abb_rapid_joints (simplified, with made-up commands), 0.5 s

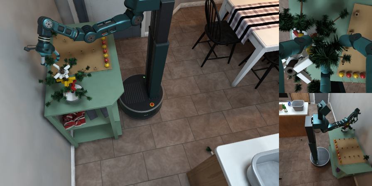R joints -19 82 53 25 -99 140, 664 241 1169, 16 -4 -99, -38 -93 -3, 52, tips 0 -34 152, 30 17 152, -30 17 153. Torso joints 610. Base. Camera 302 1114 2048, -13 -52 -85, -98 21 2
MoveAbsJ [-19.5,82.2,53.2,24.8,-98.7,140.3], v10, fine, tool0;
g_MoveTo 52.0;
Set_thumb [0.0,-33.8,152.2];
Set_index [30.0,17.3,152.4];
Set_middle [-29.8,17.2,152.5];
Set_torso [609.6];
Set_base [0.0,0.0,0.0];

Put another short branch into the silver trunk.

MoveAbsJ [-18.8,78.8,55.8,26.3,-98.0,140.5], v50, fine, tool0;
g_MoveTo 37.2;
Set_thumb [0.0,-21.2,148.0];
Set_index [13.4,7.8,146.1];
Set_middle [-13.2,7.8,146.3];
Set_base [-0.1,0.0,0.0];
